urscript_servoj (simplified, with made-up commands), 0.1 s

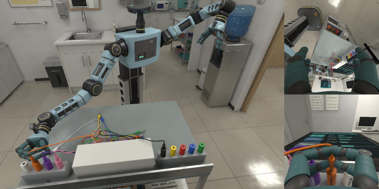R joints 17 41 68 42 88 -46 -4, 416 -829 152, 88 -47 -4, -47 -88 2, 0, tips 19 -4 107, 19 5 107, -19 11 107, -19 -11 107. L joints 147 51 -124 86 -37 93 31, 452 227 426, -1 -41 -91, 100 -3 0, 112, tips 19 66 131, 19 -66 131, -19 -66 131, -19 66 131. Torso joints 746. Base. Camera 991 -684 734, -66 49 -57, 60 80 -1
right: servoj([0.3004, 0.7202, 1.1951, 0.7415, 1.5293, -0.7967, -0.0655])
right: rq_move(255)
right: set_thumb([0.019, -0.004, 0.107])
right: set_index([0.019, 0.005, 0.107])
right: set_middle([-0.019, 0.011, 0.107])
right: set_ring([-0.019, -0.011, 0.107])
left: servoj([2.5587, 0.8957, -2.1672, 1.5072, -0.6496, 1.6309, 0.5360])
left: rq_move(0)
left: set_thumb([0.019, 0.066, 0.131])
left: set_index([0.019, -0.066, 0.131])
left: set_middle([-0.019, -0.066, 0.131])
left: set_ring([-0.019, 0.066, 0.131])
set_torso([0.746])
set_base([0.000, 0.000, 0.0000])

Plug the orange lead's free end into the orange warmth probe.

right: servoj([0.3302, 0.7412, 1.2112, 0.6452, 1.5543, -0.8076, -0.1550])
right: set_thumb([0.019, 0.010, 0.093])
right: set_index([0.019, -0.016, 0.083])
right: set_middle([-0.019, -0.011, 0.084])
right: set_ring([-0.019, 0.011, 0.085])
left: servoj([2.5555, 0.8882, -2.1662, 1.5021, -0.6477, 1.6299, 0.5367])
